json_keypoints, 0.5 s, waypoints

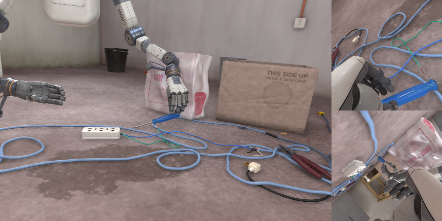R 391 -26 122, 74 67 3, -64 72 -28, 50, tips 15 14 124, 21 79 125, 4 79 125, -12 80 122, -27 82 109. L 354 421 77, 0 0 -100, -100 -8 0, 15, tips 15 -28 124, 21 -56 125, 4 -59 125, -13 -62 121, -28 -55 110. Camera 1246 157 329, -93 25 -26, 24 97 7
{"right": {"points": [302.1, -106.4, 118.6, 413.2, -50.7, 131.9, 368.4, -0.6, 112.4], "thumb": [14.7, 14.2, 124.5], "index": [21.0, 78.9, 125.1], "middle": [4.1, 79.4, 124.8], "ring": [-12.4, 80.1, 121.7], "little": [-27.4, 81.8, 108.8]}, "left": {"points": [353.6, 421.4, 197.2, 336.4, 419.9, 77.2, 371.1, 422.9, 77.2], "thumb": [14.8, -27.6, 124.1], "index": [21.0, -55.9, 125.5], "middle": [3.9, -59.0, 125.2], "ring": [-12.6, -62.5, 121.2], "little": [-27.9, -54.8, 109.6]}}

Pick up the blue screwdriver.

{"right": {"points": [302.5, -106.2, 118.6, 413.7, -50.7, 131.8, 369.0, -0.5, 112.5], "thumb": [14.8, 14.0, 124.7], "index": [21.0, 79.1, 125.1], "middle": [4.1, 79.6, 124.8], "ring": [-12.4, 79.9, 121.7]}, "left": {"points": [353.0, 421.1, 196.5, 342.7, 420.6, 76.5, 364.9, 422.5, 76.6], "thumb": [15.2, -34.9, 124.3], "index": [21.0, -50.4, 126.1], "middle": [3.8, -51.9, 125.4], "ring": [-12.6, -58.4, 121.2], "little": [-27.9, -53.2, 109.6]}}
